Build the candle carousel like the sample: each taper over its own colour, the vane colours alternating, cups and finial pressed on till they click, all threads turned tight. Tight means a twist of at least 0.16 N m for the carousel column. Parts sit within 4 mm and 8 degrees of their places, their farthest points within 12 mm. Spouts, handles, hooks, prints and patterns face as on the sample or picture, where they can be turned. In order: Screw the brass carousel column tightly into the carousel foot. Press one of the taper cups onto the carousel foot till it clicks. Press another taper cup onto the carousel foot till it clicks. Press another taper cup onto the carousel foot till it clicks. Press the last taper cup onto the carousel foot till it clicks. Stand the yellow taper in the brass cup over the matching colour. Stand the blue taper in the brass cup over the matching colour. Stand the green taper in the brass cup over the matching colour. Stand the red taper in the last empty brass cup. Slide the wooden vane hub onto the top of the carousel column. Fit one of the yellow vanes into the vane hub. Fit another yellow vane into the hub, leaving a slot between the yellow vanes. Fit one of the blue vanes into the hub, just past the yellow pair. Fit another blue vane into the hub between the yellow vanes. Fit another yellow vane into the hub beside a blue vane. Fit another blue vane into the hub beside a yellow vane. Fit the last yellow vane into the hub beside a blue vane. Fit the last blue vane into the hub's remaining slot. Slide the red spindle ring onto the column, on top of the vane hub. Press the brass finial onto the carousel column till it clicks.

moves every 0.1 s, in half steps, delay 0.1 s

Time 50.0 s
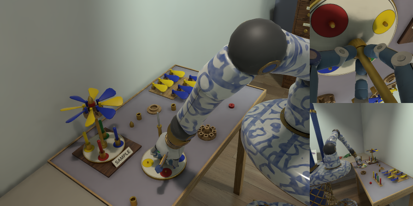C536 R488681422471586542452449571011t500484642i511506647m489506646e539558366

R500518500501502498500
R499518502501516498500
R497518501501530498500
R494518501501536498500
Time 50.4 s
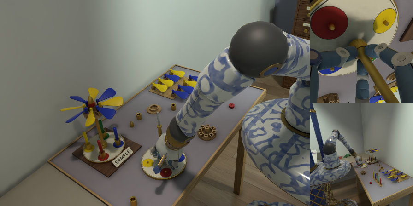C536 R489681422474586544458449575011t500486641i512507647m490508646e538559365

R496516502500536500500
R496516502498536499500
R496516502498538499500
R496516502500538500500
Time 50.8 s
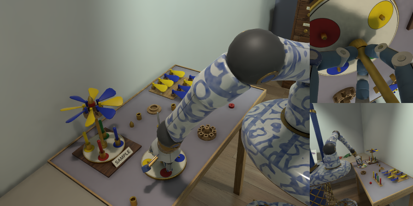C536 R488681422488586549479449584011t500486641i512507647m490509646e537562364

R496516502500536500500
R496516502498538499500
R496516502498536499500
R499516502498522499500
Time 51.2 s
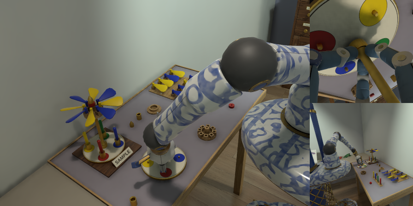C536 R488681422501586551503449586011t500486641i512507647m490509646e535566364

hold
hold
R499516504499518497500
R498516503499532497500
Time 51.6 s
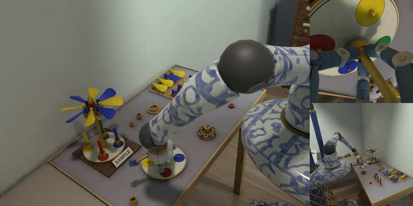C536 R488681421504586551509449586011t500486641i512507647m491509646e534567365

R498516503498524499500
R501516503
hold
hold
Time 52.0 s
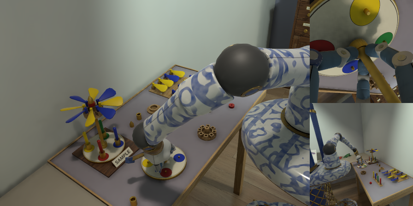C536 R488681421510586550520449584011t500487641i513507647m491510646e532569366

R499516504499518497500
R498516503499534497500
R497516505499540497500
R498516506498540496500
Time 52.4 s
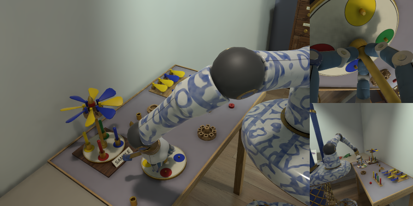C536 R487681421517586548532449580011t500487640i513506647m491510646e531571366

R499516504498540496500
R501516506498538496500
R502516504498526496500t500522485m538473455
hold
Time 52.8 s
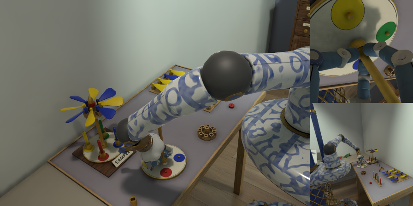C536 R487681422528586542552450569010t500489640i512504646m490511647e527574371

hold
Rt500520487i459480458m540472454
hold
hold
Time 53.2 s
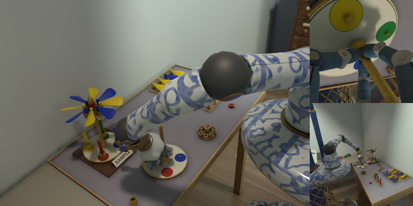C536 R487681422530586541554450568009t500489639i511503645m489511647e526575371

hold
hold
hold
hold
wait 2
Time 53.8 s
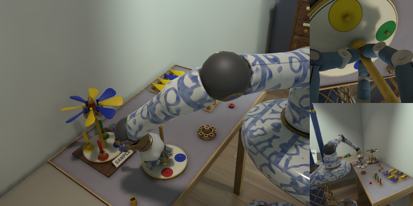C536 R487681422529586541554450568009t500489639i511503645m489511647e526575371

hold
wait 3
R501516503498516496500
R499516504498528496500
R498516499498520496500t500512492i461483461
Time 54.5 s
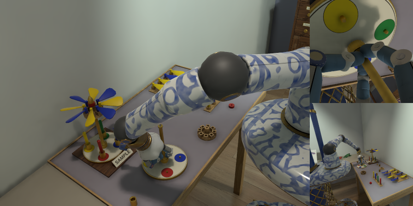C536 R487681422532586538559450564003t500497635i510500643m489510647e526576372

R499516497498508496500t500511494i461484463
hold
hold
hold
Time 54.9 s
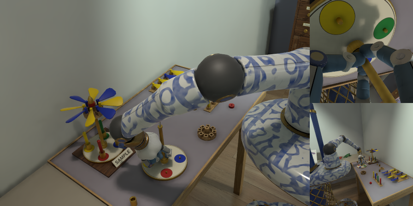C536 R487681422536586537562449560003t500497635i510500643m489510647e524578374

hold
hold
hold
hold
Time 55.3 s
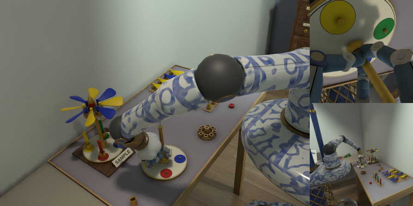C536 R487681422536586537562449560003t500497635i510500643m489510647e524578374

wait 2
R502510501
R502504501
R503500502498494499500
R502498501498490499500t500509495i469487474m534478469
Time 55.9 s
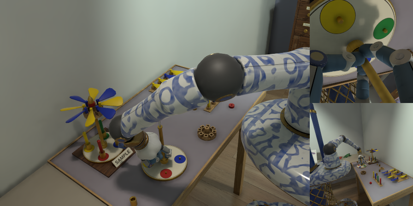C536 R487681422536586536561449560003t500496636i510499643m489509647e524577374

R502498501t500503498i488496493m514492492
Rt500500499i501501500m501502500
Rt500499500i502501500m500502500
R500500500500498500500t500499500i502502500m499502500
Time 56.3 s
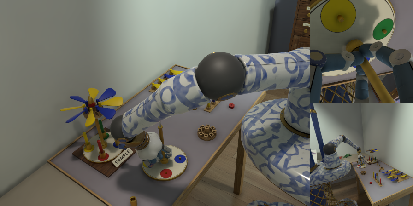C536 R487681422535586537559449563004t500495636i510499644m487509648e525576374

Rt500498500i502502499m499502499
Rt500496501i503502500m497502499
Rt500496501
Rt500495501
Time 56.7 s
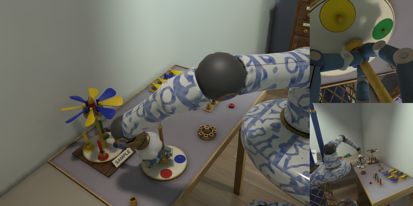C536 R487681422535586538558449563009t500494635i513501643m485511647e525576373

Rm499501500
R501496498t500491504i504503501m497501500
R501480498t500480510i508508502m493503500
R499458497t500473511i508509502m493502499
R498430496t500471510i506508502
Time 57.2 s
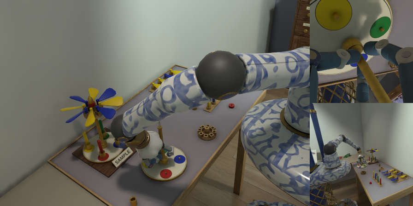C536 R488679423535586538558449563019t500487638i517504644m482513647e525575373

R500412500t500489504i503505501m497500500
R502408501495500504500t500503501
R503416502489500509500t500510499
R504416505473500523500t500508499i501501501
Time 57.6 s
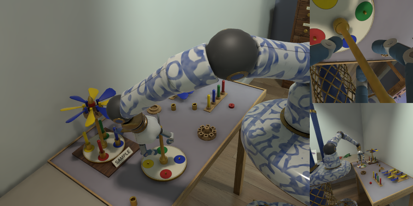C536 R487662422533587536559451564043t500465647i523512646m476514647e531563374

R506410506459500535500
R509408508458502537500t500502500
R506412506466502530500
R502432504476500522500
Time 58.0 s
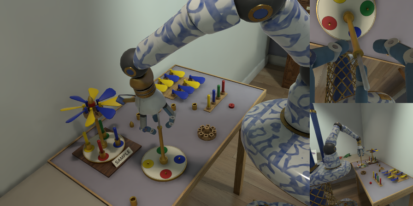C536 R488643422511598513567483572039t500472647i524513647m476514647e544538386

R503456502484500513500
R502478501
R500492500497500501500
hold
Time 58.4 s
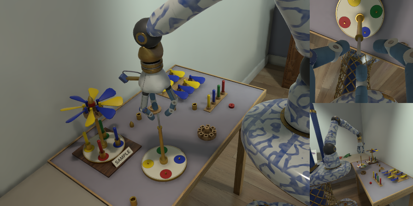C536 R488632423500600500568500573039t500473647i524513647m476514647e553529394

hold
R498484499
R492470494t500503500i497499500m503498500
R477480477t500506498i492496497m508495497
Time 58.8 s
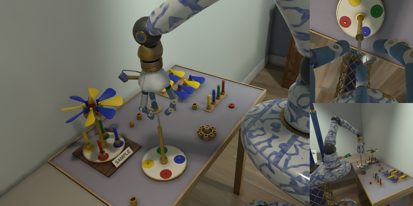C536 R488631423500600500568500573039t500473647i524513647m476514647e554529394

R460504459t500502500i498499500m502498500
R445536439500498500500
R439564423500494500500
R442586418500492500500i501501500
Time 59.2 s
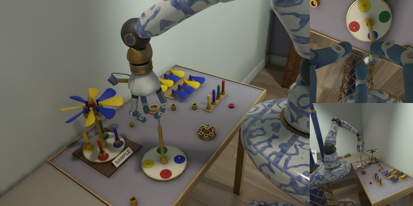C536 R480632414500600500567500574031t500476646i520511646m480511646e549533391

R452598420501492503500e448568456
R463606425501494503500
R470610427499494502500
R472608433
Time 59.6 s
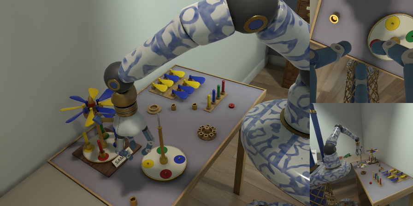C536 R469652397501600501563499577033t500476647i521512646m479512647e538548381

R477602441
R481578456
R486550474
R493524488
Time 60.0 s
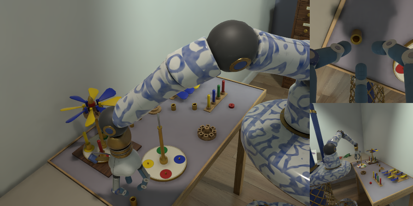C536 R464673384501600500562499578033t500476647i521512646m479512647e530563376

R498508496
hold
hold
R504518501
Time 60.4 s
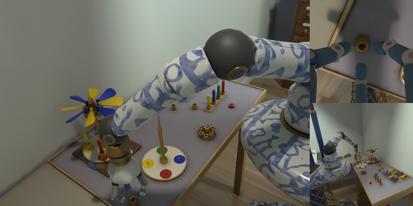C536 R463676383500600500562500578033t500476647i521512646m479512647e529565375

R506536502
R504538501
R500530500
R500518500
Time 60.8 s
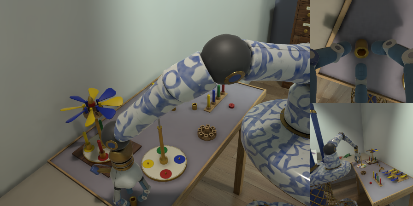C536 R464682383500600500562500578033t500476647i521512646m479512647e527568375

hold
hold
Rt500503500i498499500m503499500
Rt500508500i493496500m508496500
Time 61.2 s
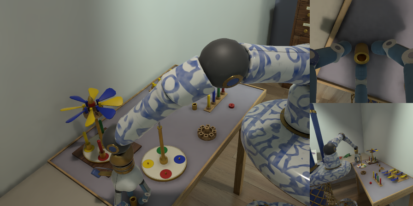C536 R464684383500600500562500578033t500476647i521512646m479512647e526570375

Rt500505500i497498500m504498500
Rt500507498i491495497m509495496
Rt500502500i498499500m502499500
Rt500504500i497498500m504498500
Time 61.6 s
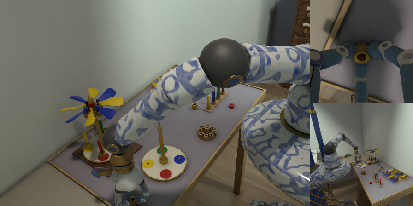C536 R464684383500600500562500578021t500482646i516509646m484509646e526570375

Rt500504498i495497497m506497497
Rt500513493i484491490m517490489
Rt500520488i475486482m525485481
hold
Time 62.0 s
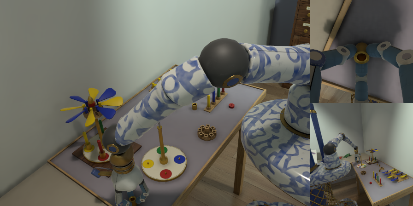C536 R464684383500600500562500578015t500484646i514508645m487508645e526570375

Rm523486483
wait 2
R506488506
R513476516
R528466533500498500500
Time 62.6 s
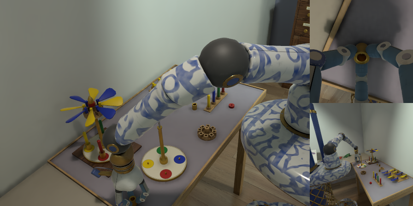C536 R464684383500600500562500578014t500485645i514508645m488507645e527569375

R545464552500492500500
R563468564503472499500
R575476567506452499500
R577486568507442497500
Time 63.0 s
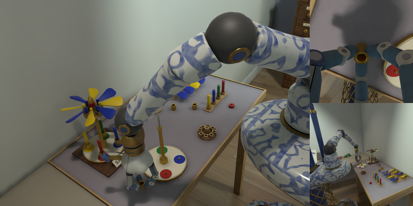C536 R471677392499600500558500582014t500485645i514508645m488507645e531557380

R570496568507444497500
R550506555504462498500
R530512534504480498500
R513510516501492498500
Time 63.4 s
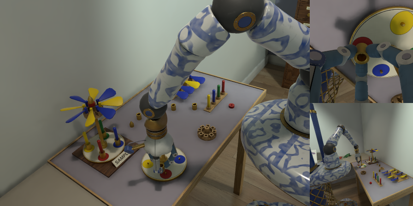C536 R488676407499600504520496598014t500485645i514507645m488507645e535547389

hold
R500500500
hold
hold
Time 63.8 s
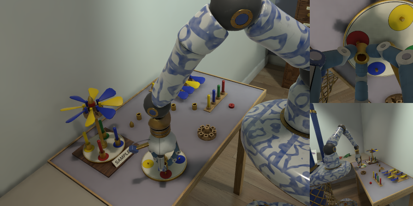C536 R489677409499600505516495599014t500485645i514507645m488507645e534547391

R501504498
R502510494
R501510491
R500508493
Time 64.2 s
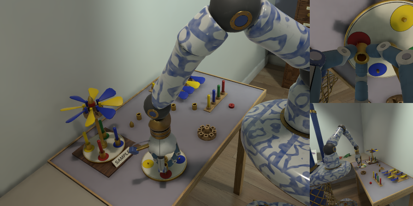C536 R490678408500600505517495599014t500485645i514507645m488507645e534548390

R499508497
R500510500
R502510501
R502510501
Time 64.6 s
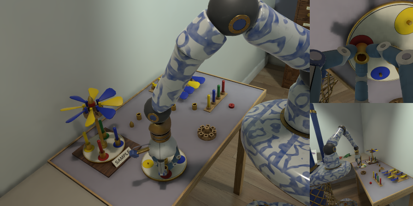C536 R489680408499600505516495599014t500485645i514507645m488507645e533550390

R502518501
R501526503i476488484m522486484
R501530503
R500532500
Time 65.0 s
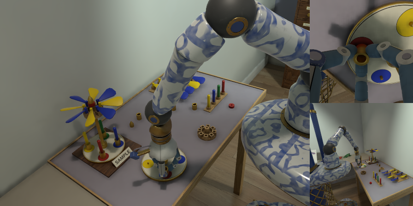C536 R490682408499600505516495599014t500485645i513507644m488507644e531551390

R500528500
hold
R502512501501500498500
R502502501
